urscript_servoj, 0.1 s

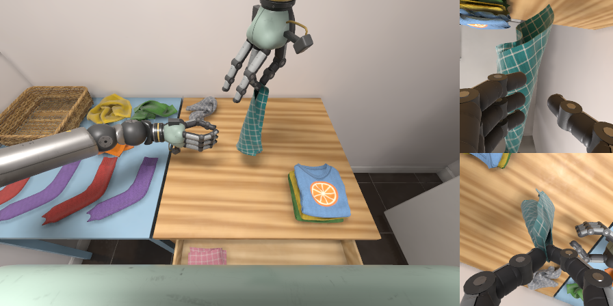R joints 141 14 -121 92 -73 48 40, 521 -77 1186, 0 0 -100, -53 85 0, 0, tips 0 0 139, 23 90 139, 0 15 148, -23 89 139. L joints 63 60 -88 106 -7 30 -28, 534 60 990, 17 -97 -18, 98 17 -1, 22, tips 0 21 145, 23 -19 147, 0 -19 147, -23 -19 146. Torso joints 730. Base. Head 0 54. Camera 127 2 1446, 58 0 -82, 0 -100 0
servoj([2.4588, 0.2413, -2.1068, 1.6058, -1.2706, 0.8400, 0.6958]) # right
rq_move(255) # right
set_thumb([0.000, 0.000, 0.139]) # right
set_index([0.023, 0.090, 0.139]) # right
set_middle([0.000, 0.015, 0.148]) # right
set_ring([-0.023, 0.089, 0.139]) # right
servoj([1.0951, 1.0481, -1.5356, 1.8514, -0.1208, 0.5317, -0.4968]) # left
rq_move(210) # left
set_thumb([0.000, 0.021, 0.145]) # left
set_index([0.023, -0.019, 0.147]) # left
set_middle([0.000, -0.019, 0.147]) # left
set_ring([-0.023, -0.019, 0.146]) # left
set_torso([0.730])
set_base([0.000, 0.000, 0.0000])
set_head([0.0010, 0.9500])

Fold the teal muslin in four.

servoj([2.4810, 0.2287, -2.1381, 1.6115, -1.2324, 0.8604, 0.8693]) # right
set_thumb([0.000, 0.002, 0.138]) # right
set_middle([0.000, 0.010, 0.146]) # right
servoj([1.0809, 1.0697, -1.5325, 1.8906, -0.1018, 0.4917, -0.4914]) # left
set_middle([0.000, -0.020, 0.146]) # left
set_torso([0.729])
set_base([0.000, 0.000, -0.0001])
set_head([0.0026, 0.9502])
